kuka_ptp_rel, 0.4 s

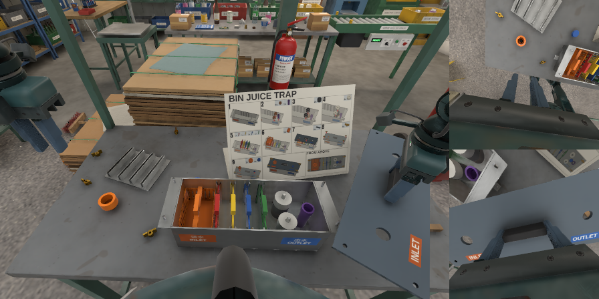R joints 90 75 -93 109 -91 87 -22, 411 -372 191, 0 -1 -100, 83 -55 1, 80. L joints 103 72 -84 115 -78 105 -135, 379 330 317, 0 1 -100, 0 -100 -1, 26. Torso joints 490. Base. Camera 112 2 572, 72 3 -69, 3 -100 0

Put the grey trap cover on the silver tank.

R: PTP_REL {A1 0.39, A2 -7.62, A3 -0.79, A4 11.56, A5 -0.86, A6 0.10, A7 37.04}
R: GRIP(69.2)
L: PTP_REL {A1 -0.04, A2 -0.03, A3 -0.03, A4 -0.05, A5 -0.04, A6 -0.04, A7 -0.03}
